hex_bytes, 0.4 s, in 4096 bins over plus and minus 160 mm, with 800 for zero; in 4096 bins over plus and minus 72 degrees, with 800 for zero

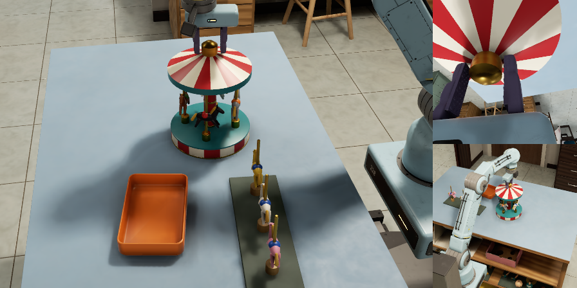R -35 573 1044, 0 100 0, -100 0 -3, 42. Camera 1622, 0 62 78, 100 0 0

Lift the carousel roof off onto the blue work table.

79A7BD7FF800800B5A690
